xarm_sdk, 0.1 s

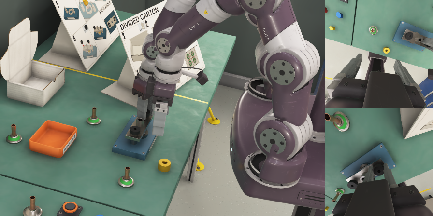R 402 -173 67, 0 0 -100, -52 -85 0, 29. L 341 42 190, 0 1 -100, 0 -100 -1, 94. Base. Camera 276 1213 948, 5 -85 -52, -98 -13 12
right.set_servo_cartesian([402.0, -172.9, 67.4, -179.9, -0.1, -31.4])
right.set_gripper_position(259)
left.set_servo_cartesian([341.1, 42.4, 190.4, -179.6, 0.1, 0.0])
left.set_gripper_position(850)
base.move(0.0, 0.0, 0.0)

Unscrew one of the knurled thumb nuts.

right.set_servo_cartesian([401.0, -173.0, 67.5, -180.4, 0.4, -2.9])
right.set_gripper_position(0)
left.set_servo_cartesian([341.0, 42.4, 190.4, -179.6, 0.1, 0.0])
